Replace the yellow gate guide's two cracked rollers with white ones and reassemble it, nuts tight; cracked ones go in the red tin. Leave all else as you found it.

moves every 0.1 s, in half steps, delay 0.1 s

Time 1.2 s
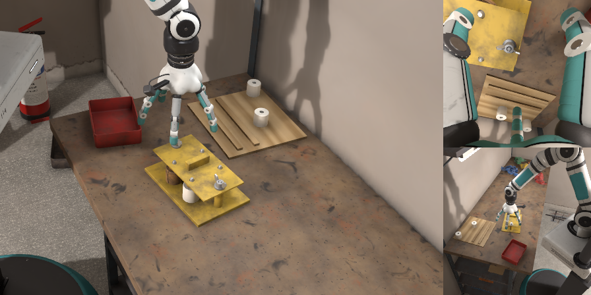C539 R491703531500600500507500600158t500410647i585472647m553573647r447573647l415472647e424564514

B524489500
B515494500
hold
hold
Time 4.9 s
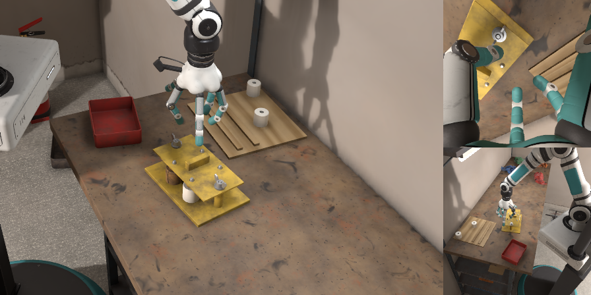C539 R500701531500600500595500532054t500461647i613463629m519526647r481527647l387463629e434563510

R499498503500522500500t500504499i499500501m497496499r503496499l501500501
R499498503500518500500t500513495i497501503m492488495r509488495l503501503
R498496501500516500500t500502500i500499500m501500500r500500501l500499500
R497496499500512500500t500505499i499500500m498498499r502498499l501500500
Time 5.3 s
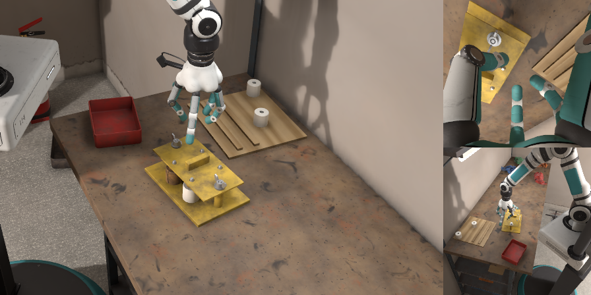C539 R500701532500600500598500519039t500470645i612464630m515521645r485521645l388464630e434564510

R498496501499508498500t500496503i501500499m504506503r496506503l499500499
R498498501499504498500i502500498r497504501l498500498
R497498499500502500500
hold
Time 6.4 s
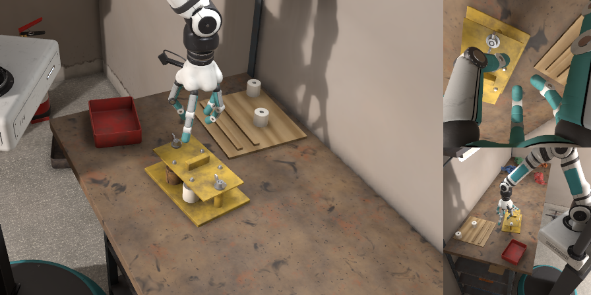C539 R500701532500600500599500512044t500470647i610465632m517524647r483524646l390465632e434563510

hold
hold
R492514496
R488530496
R490544495
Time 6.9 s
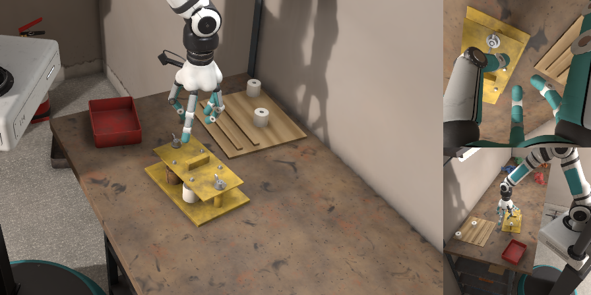C539 R499702532500600500599500512044t500470647i610465632m517524647r483524646l390465632e434564510

R492550494
R492544496
R491530499
R475514500
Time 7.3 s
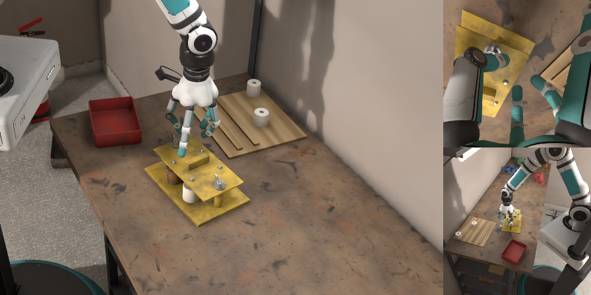C539 R498712531500600500599500512044t500470647i610465632m517524647r483524646l390465632e440568512

R458502495
R459496478
R470498460
R495498449
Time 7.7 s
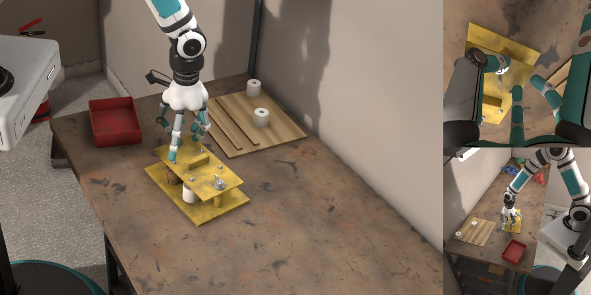C539 R491714530500600500599500512043t500472646i610465632m517524647r483524646l390465632e438566512

R520498451
R539498470t500498500
R548498492
R542498520t500502499
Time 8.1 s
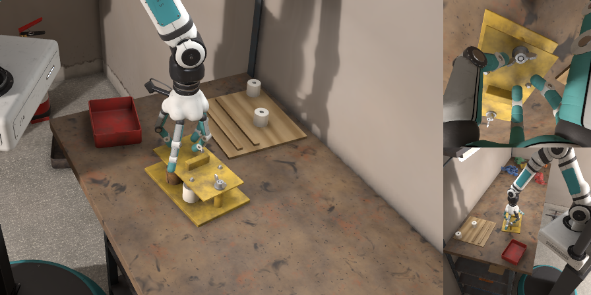C539 R494714521500600500599500512045t500468647i610465632m517524647r483524646l390465632e439566507

R532498538
R505496547t500505499
R482496546t500505499
R460498530t500503499
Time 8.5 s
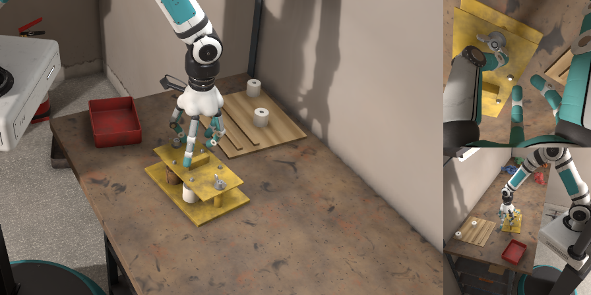C539 R501714527500600499599500512045t500469647i610465632m517524647r483524646l390465632e442569511

R448498509
R449498481
R461498460t500496501
R487500449t500495502
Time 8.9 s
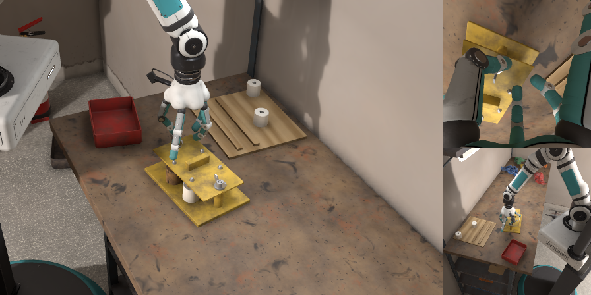C539 R492713530500600500599500512041t500474645i610465632m517524647r483524646l390465632e438566512

R511498450t500495502
R534498463
R547498484t500499501
R546498512t500501500
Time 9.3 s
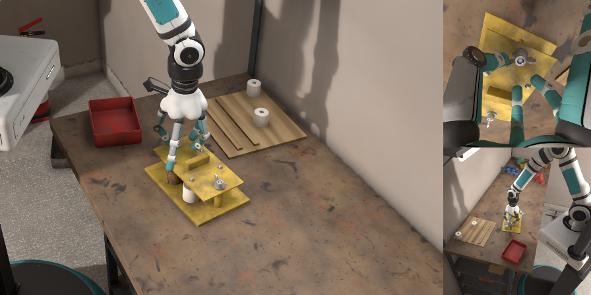C539 R495713521500600500599500512046t500467647i610465632m517524647r483524646l390464632e440567507

R536498532
R513498544t500504499
R489498548t500505498
R466496537
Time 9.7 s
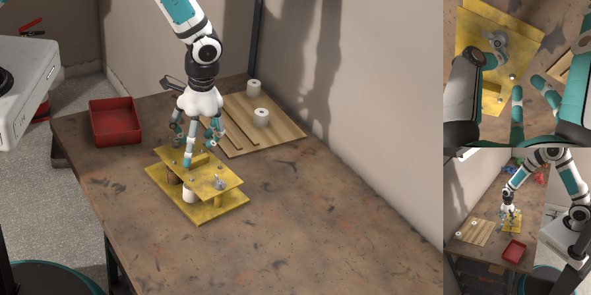C539 R501714526499600499599501512046t500467648i610465632m517524647r483524646l390464632e442569510

R451496517t500501499
R448498490
R456500468t500497501
R478500453t500496502
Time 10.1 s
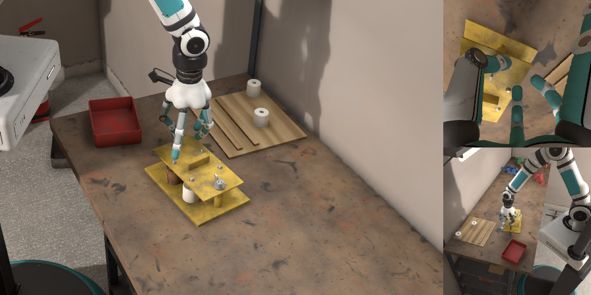C539 R493713531500600499599500512041t500474645i610464632m517524647r483524646l390464632e438566512

R501498447t500495502
R528498459t500496502
R545498477
R549498502
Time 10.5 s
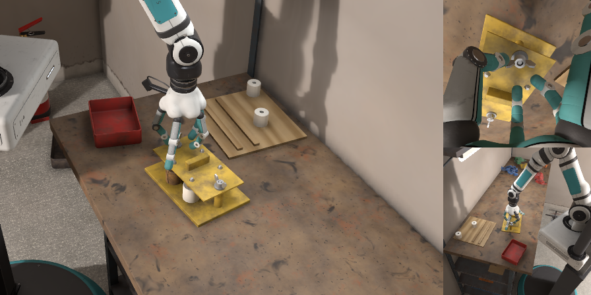C539 R493713522500600500599500512045t500468647i610464632m517524647r483524646l390464632e438566508

R540498525t500502499
R521496544t500504499
R498496549t500505498
R474496541t500505498
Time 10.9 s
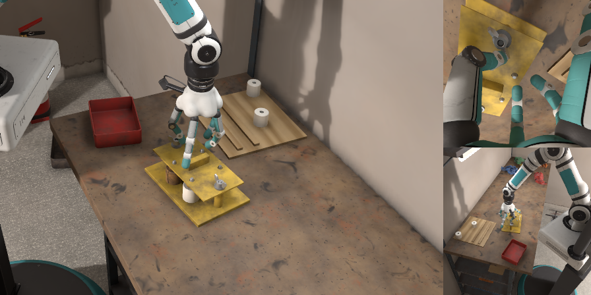C539 R501713526499600500599501512046t500466648i610464632m517524647r483524646l390464632e442569510

R453498524l496499496
R449498498i504499496
R453498474t500498501
R473498456t500496502
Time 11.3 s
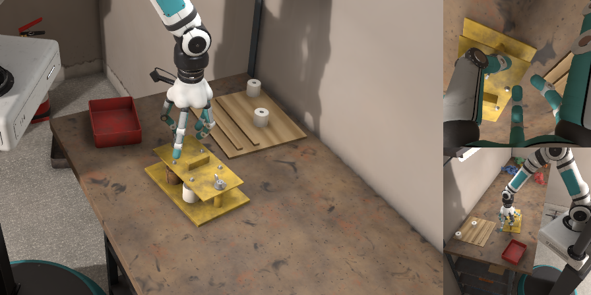C539 R494713531500600499599500512041t500474645i610464632m517524647r483524646l389464631e438567512

R493500448t500495502
R518500454t500495502
R538498468
R549498496
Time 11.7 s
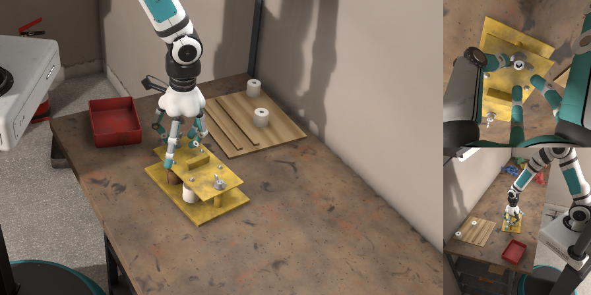C539 R492713522500600500599500512045t500469647i611464631m517524647r483524646l389464631e437565508

R546498518
R528498539t500503499
R506496549t500504499
R479496545t500505498
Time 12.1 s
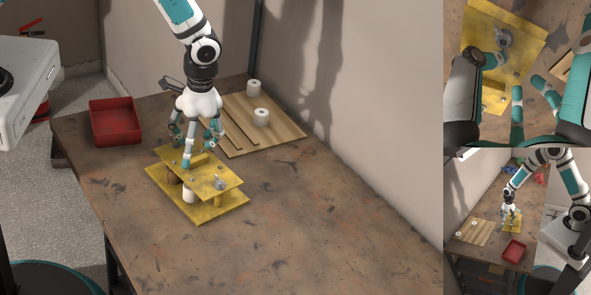C539 R501713525499600500599501512046t500466648i611464631m517524647r482524646l389464631e442569509

R460498530t500503499
R449498506
R447498482
R463498460t500497501
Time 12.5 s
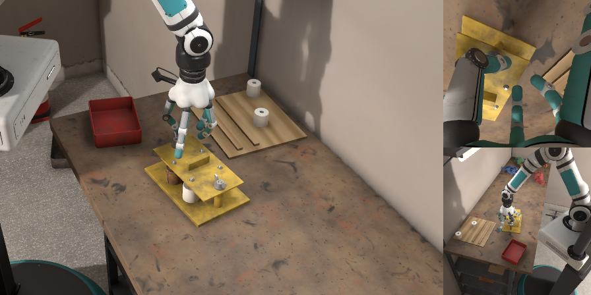C539 R495713532500600499599500512041t500474645i611464631m517524647r482524646l389464631e438567512

R487498449t500498501
R516500454
R530500469t500499500
R510504492
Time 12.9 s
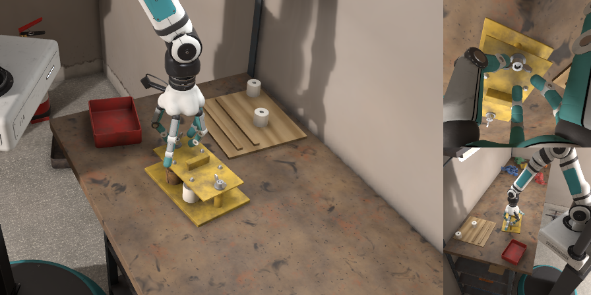C539 R492713523500600500599500512043t500471647i611464631m517524647r482524646l389464631e437565508

R482506510
R467508520
R468506517
R480504511
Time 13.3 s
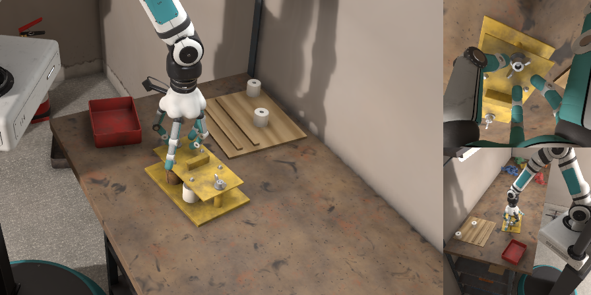C539 R490714524500600500599500512044t500470646i611464631m517524647r482524646l389464631e437566509

R492500503
hold
hold
Rt500503500i502499498m498497500r502497500l498499498
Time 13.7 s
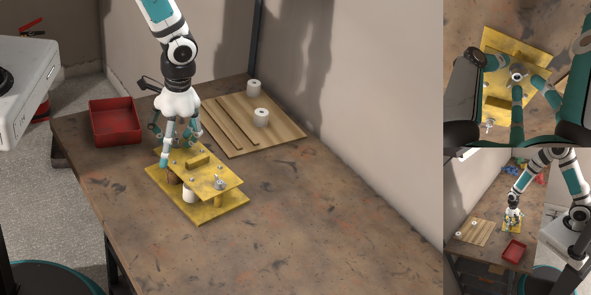C539 R488715525500600500599500512044t500470646i611464631m517524647r482524646l389464631e437565510

Rt500505500m497495500r503496500
Rm497495500
Rt500505500m496495499r503496500
Rt500505500m496495499r503496500
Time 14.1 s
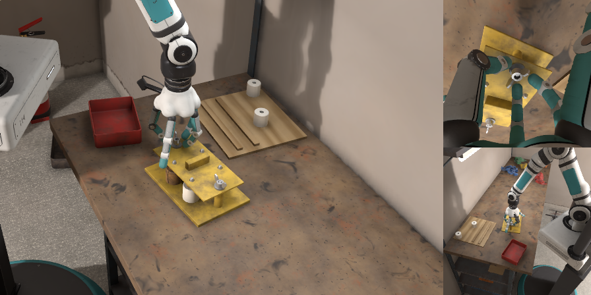C539 R488715525500600500599500512033t500476646i612464630m514519647r485520647l388464630e437565510

Rt500505500r503496500
Rt500505500m497496500r503496500
Rt500505500r503496500
Rt500505500m497497500r503496500
